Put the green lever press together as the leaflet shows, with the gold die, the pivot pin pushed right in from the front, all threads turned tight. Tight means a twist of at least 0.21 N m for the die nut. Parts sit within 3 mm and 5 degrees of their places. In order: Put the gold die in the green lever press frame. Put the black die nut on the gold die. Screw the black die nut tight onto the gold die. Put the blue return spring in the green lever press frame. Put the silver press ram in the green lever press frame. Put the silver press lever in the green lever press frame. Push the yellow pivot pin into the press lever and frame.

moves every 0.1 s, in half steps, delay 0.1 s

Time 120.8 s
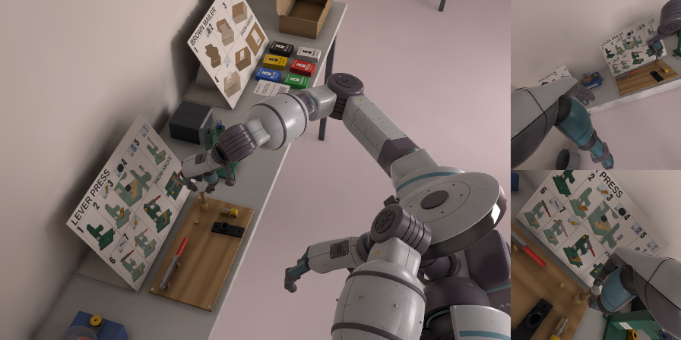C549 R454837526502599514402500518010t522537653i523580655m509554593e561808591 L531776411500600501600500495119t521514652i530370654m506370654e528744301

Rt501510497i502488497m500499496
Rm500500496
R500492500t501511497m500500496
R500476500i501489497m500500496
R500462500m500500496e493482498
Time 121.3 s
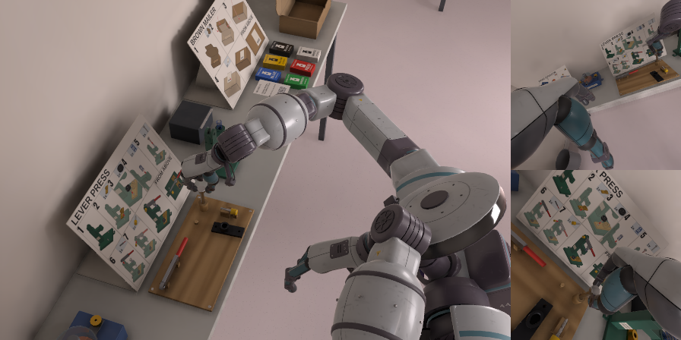C549 R454836526502599514402500518008t522538653i524579655m509554587e560808591 L531776411500600501600500495119t521514652i530370654m506370654e528744301

R500454500
R502462499m500500496
hold
R500494500m500500496
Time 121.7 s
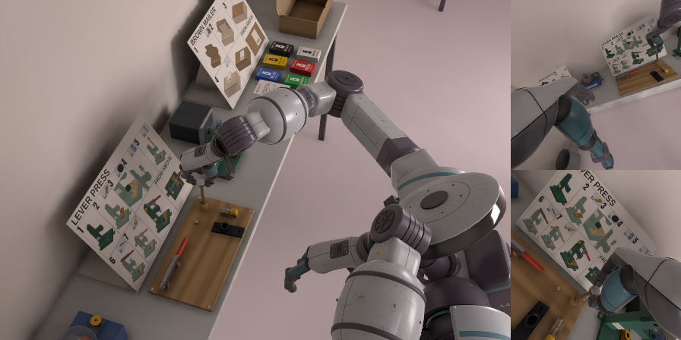C549 R454829526502599514402500518008t522538653i523579654m509554582e559805590 L531776411500600501600500495119t521514652i530370654m506370654e528744301

hold
Rm500501498
R501498502
R509484511
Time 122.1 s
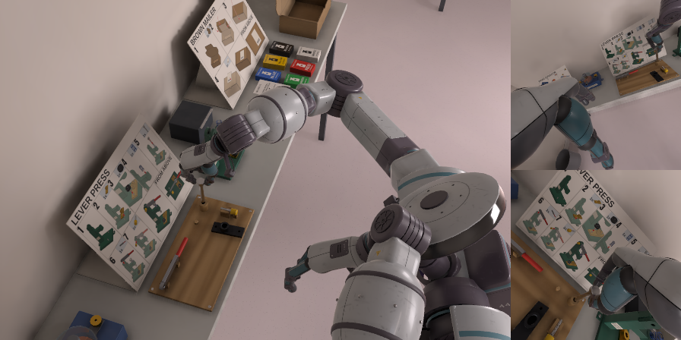C549 R454828526502599514402500518008t522538653i523579654m509555579e559805590 L531776411500600501600500495119t521514652i530370654m506370654e528744301

R521468527
R535450552
R544440575
R547432594
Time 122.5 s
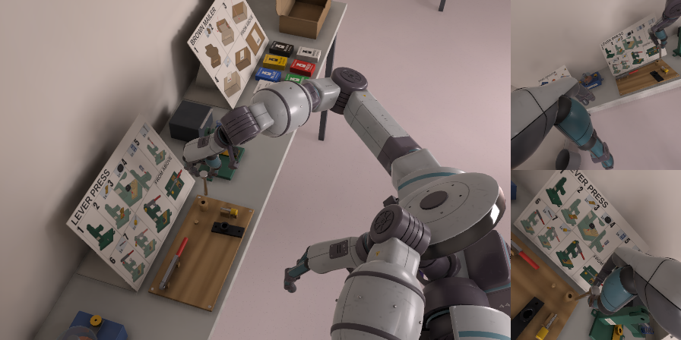C549 R459821533502599514402500518009t522538653i523579654m509555579e568802594 L531776411500600501600500495119t521514652i530370654m506370654e528744301

R544432602e580472525
R537434606
R529438610
R516442616
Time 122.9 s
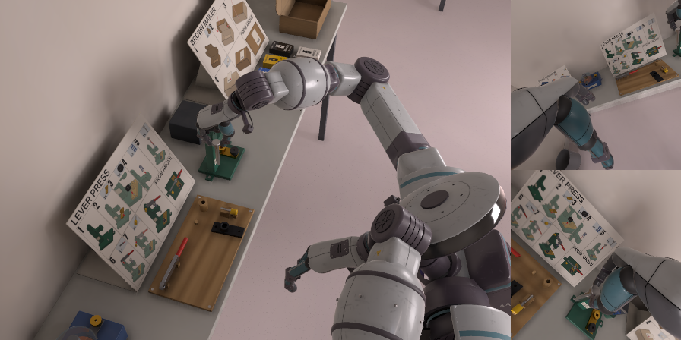C549 R468806557502599514402500518009t522538653i523579654m509555579e583797599 L531776411500600501600500495119t521514652i530370654m506370654e528744301

R505448618
R492460610
R485472595
R484490564
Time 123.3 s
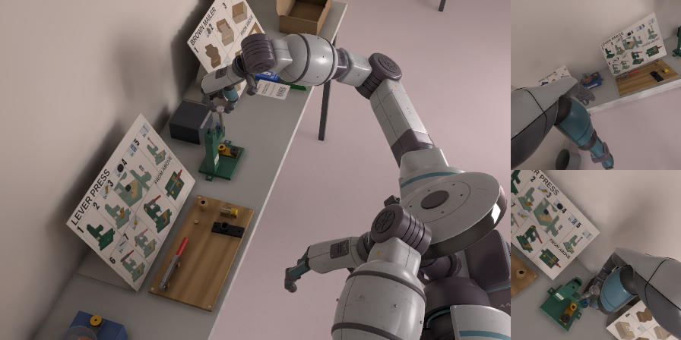C549 R467798579502599513402500518009t522538653i523579654m509555579e587796599 L531776411500600501600500495119t521514652i530370654m506370654e528744301

R488504535
R494508511
R498504504
hold
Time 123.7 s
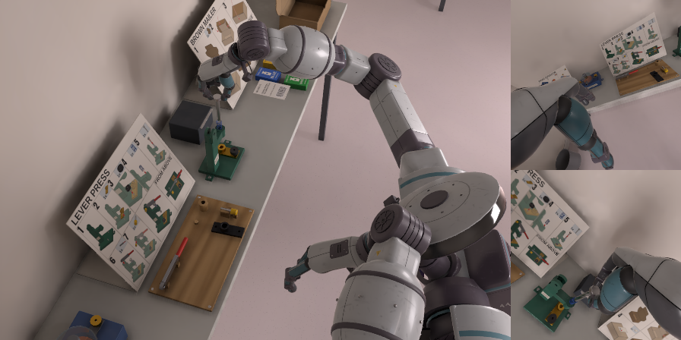C549 R466799584503599514402500518009t522538653i523579654m509555579e587797599 L531776411500600501600500495119t521514652i530370654m506370654e528744301

R500500500501500502500
hold
hold
R500504500
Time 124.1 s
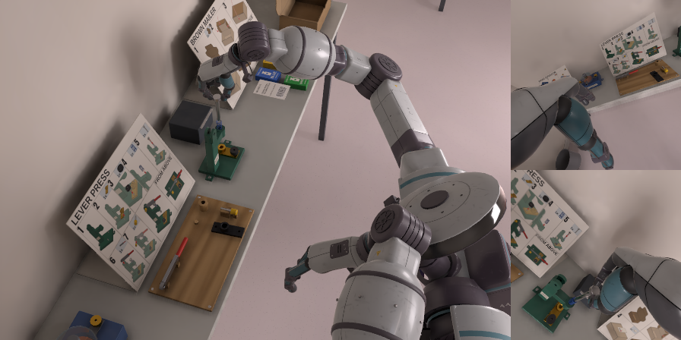C549 R466799584502599514402499518009t522538653i523579654m509555579e588797599 L531776411500600501600500495119t521514652i530370654m506370654e528744301

R500510500
R500514500
R500512500
R500512500
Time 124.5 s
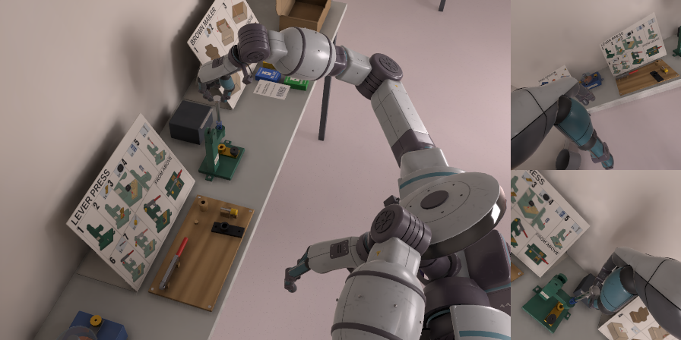C549 R466801584502599514402499518009t522538653i523579654m509555579e589797600 L531776411500600501600500495119t521514652i530370654m506370654e528744301

R500512500
R502518499
R502524499
R502526499
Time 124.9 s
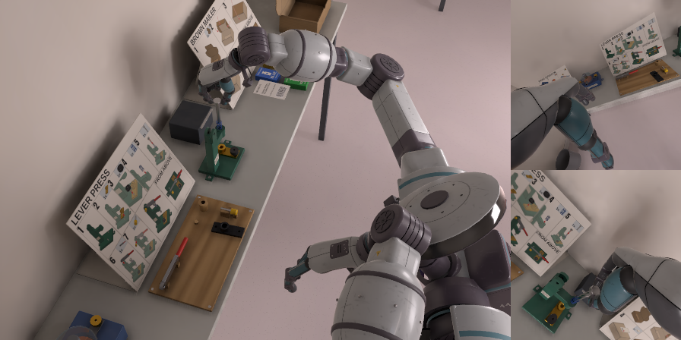C549 R466804584502599514402499518009t522538653i523579654m509555579e590798600 L531776411500600501600500495119t521514652i530370654m506370654e528744301

R502522499
R503518500
R501514502
hold
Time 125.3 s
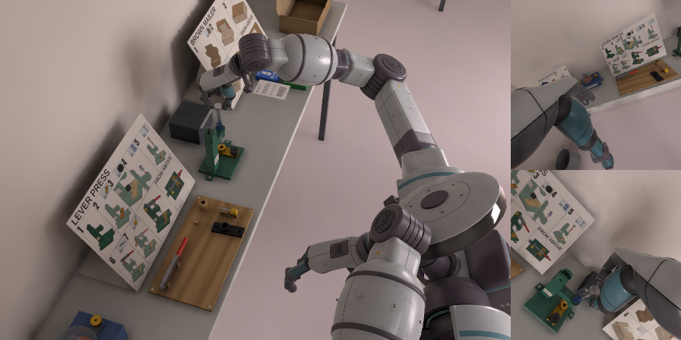C549 R466809584502599515402499518009t522538653i523579654m509555579e592798600 L531776411500600501600500495119t521514652i530370654m506370654e528744301

hold
hold
R502510499
R502524499
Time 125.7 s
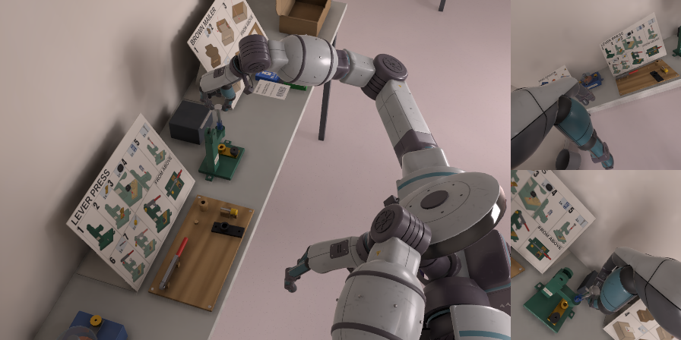C549 R466809584502599514402499518009t522538653i523579654m509555579e593798600 L531776411500600501600500495119t521514652i530370654m506370654e528744301

R500540500
R500548500
R500552500
R500546500
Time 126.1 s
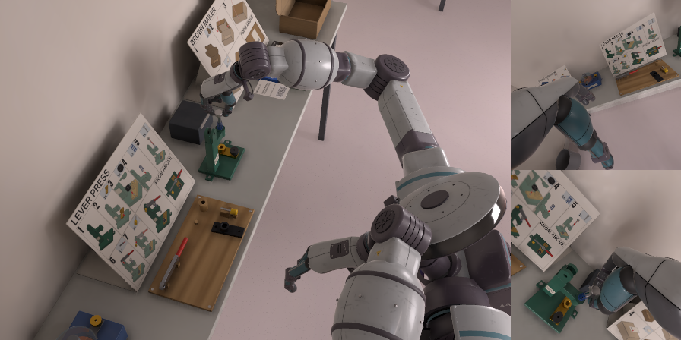C549 R466818584502599515402499518009t522538653i523579654m509555579e596799601 L531776411500600501600500495119t521514652i530370654m506370654e528744301

R500528500
hold
hold
hold
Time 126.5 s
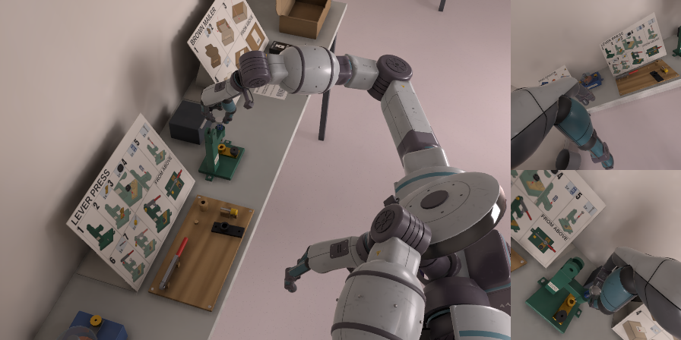C549 R466823584502599515402499518009t522538653i523579654m509555579e597799601 L531776411500600501600500495119t521514652i530370654m506370654e528744301

hold
R500500500t500508498i501491498
Rt500503499i500497499
Rt500499500i500501500
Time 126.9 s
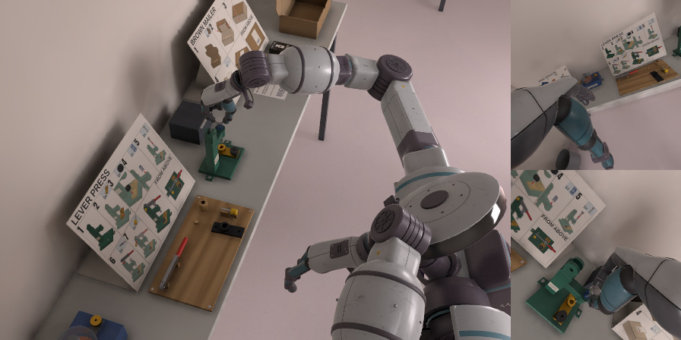C549 R466823584502599515402499518010t521537653i523580655m509555579e597799601 L531776411500600501600500495119t521514652i530370654m506370654e528744301

hold
Rt500499500
Ri500501500
Rt500497500i499503500
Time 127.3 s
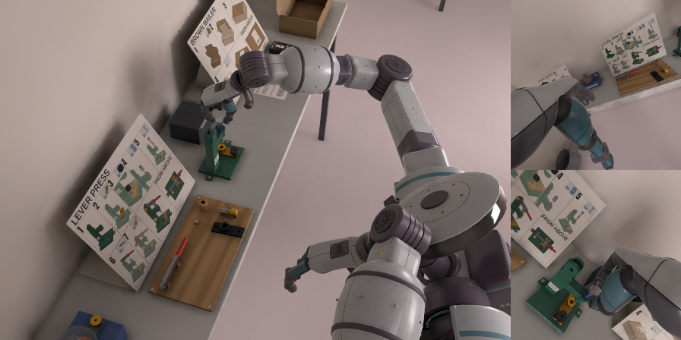C549 R466823584502599515402499518012t521536653i523581655m509555579e597799601 L531776411500600501600500495119t521514652i530370654m506370654e528744301

Rt500494500i499505500m500499504
Rm500500507
Rm500500507
R500498500m500500508
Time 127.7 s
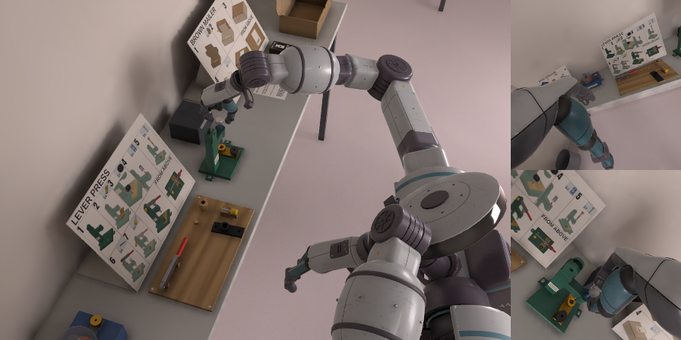C549 R466823584502599515402499518020t521530653i522586655m509555585e597799601 L531776411500600501600500495119t521514652i530370654m506370654e528744301

R500486500m500500503
R500474500m500500503
R500464500m500500503e493490501
R500464500
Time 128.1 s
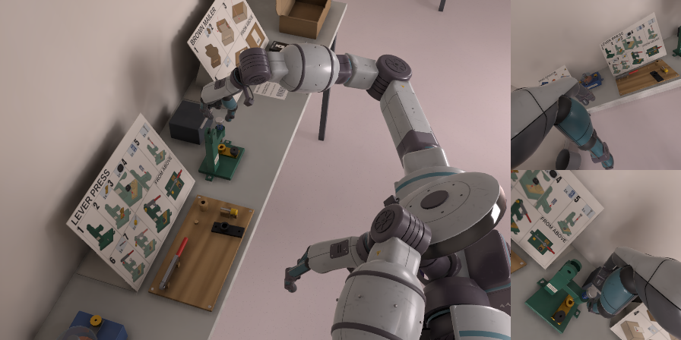C549 R466817584502599514402499518020t521530653i522586655m509554591e596799601 L531776411500600501600500495119t521514652i530370654m506370654e528744301

R500474500m500500502
hold
hold
hold
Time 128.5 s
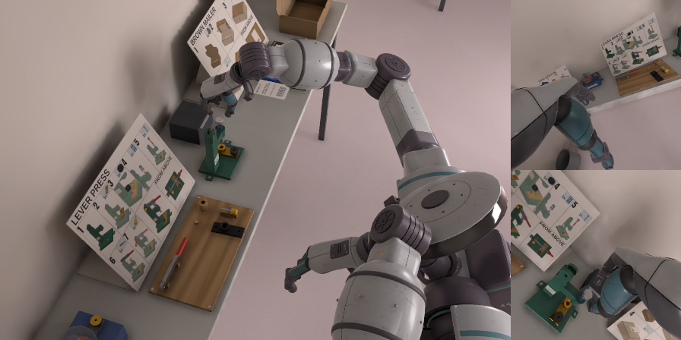C549 R466815584502599514402499518020t521530653i522586655m509554592e595798601 L531776411500600501600500495119t521514652i530370654m506370654e528744301

Rt500499501i500502501m499500502
Rt500490502i500513502m499501514
Rt500474502i500527501m498512538
Rt501467500i503530499m497547555
Rt501468497i507527497m497571543
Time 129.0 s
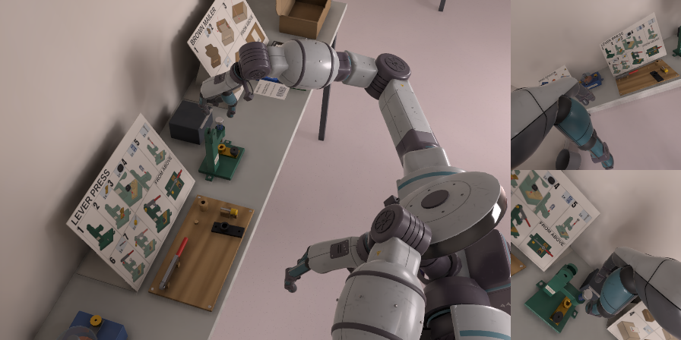C549 R466815584502599514402499518052t521512656i522608657m507560623e595798601 L531776411500600501600500495119t521514652i530370654m506370654e528744301

Ri507516497m499560519
Ri504508498
Rm501510499
hold
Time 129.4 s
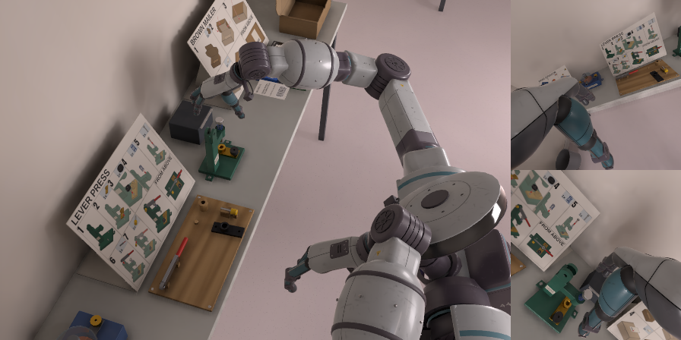C549 R466815584502599514402499518119t522487652i530629654m505628655e595798601 L531776411500600501600500495119t521514652i530370654m506370654e528744301

hold
hold
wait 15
R493504477498502501500t499507501i500494501m500497500
R485512449t499510501i500491501m500494500
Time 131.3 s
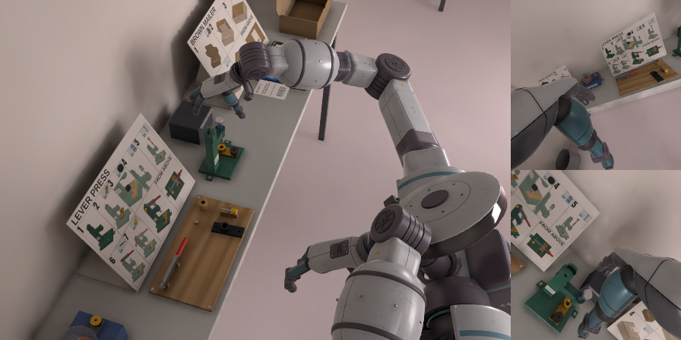C549 R465816581501599514402499519115t522491653i530625654m506628654e594798601 L532776411500600501600500495119t521514652i530370654m506370654e528744301

R476520418496504501500t500512501i500489501m500491500
R469524394496506501500t500511500i500490500m500490500
R466528381496506501500t500510500i500490500m500490500e430512487
R465530377497504500500t500510500i500490500m500489500e420510482
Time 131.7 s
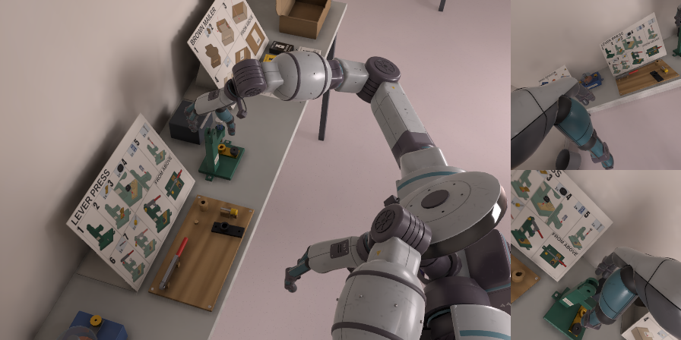C549 R459821560501599511402499522088t521505653i529611655m506616654e584800599 L531776411500600501600500495119t521514652i530370654m506370654e528744301

R465530377497504500500t500510500i500490500m500489500e414514477
R463530376496504501500t500511500i500490500m500489500e414516474
R465530377496504501500t500511500i500489500m500490500
R466530376496504501500t500510500i500489500m500490500
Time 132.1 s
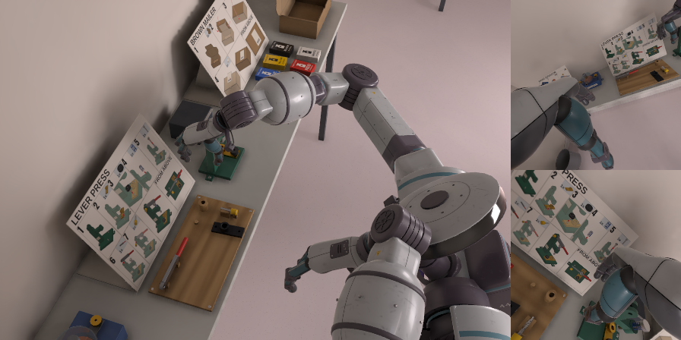C549 R453826538501600509403499525064t521517653i529599655m506603654e566803593 L531776411500600501600500495119t521514652i530370654m506370654e528744301

R465532374496504501500t500509500i500489500m500489500
R463532376496504501500t500508500i500489500m500489500e404520451
R465534377497504500500t500509500i500490500m500489500e405516445
R465532377497504500500t500509500i500495500m500490500e406518441
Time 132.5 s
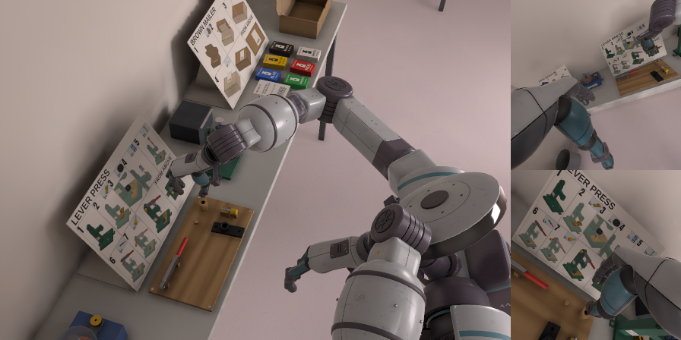C549 R445833512501600506404499528039t521528653i529585655m506589654e547808583 L531776411500600501600500495119t521514652i530370654m506370654e528744301

R465534377496504501500t500509500i500494500m500490500e408522434
R463534378497504503500t500503500m500495500e411524429
R465534377497504503500i501499500m499500500e413520425
R467532380497506503500t500503499i500497499m500499500e418520421
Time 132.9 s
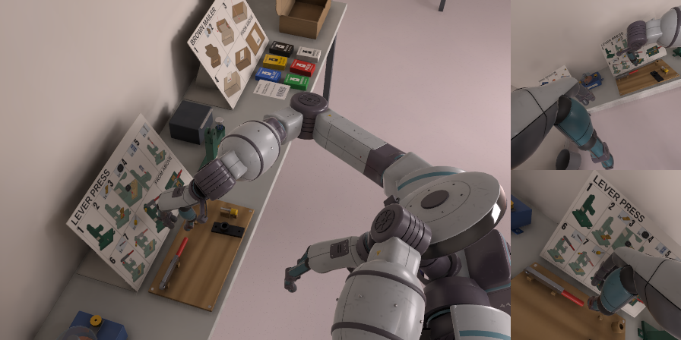C549 R437841484500600503405499531026t521535653i530580655m505581654e528812569 L531776411500600501600500495119t521514652i530370654m506370654e528744301

R469528392497506503500t500501500i500499500e430520426
R473524412496504501500t500502500i500498500m500499500e445520434
R484530445t500506499i500496499m500499499e470516462
R493530474497502503500t500501500i501500500m500499500
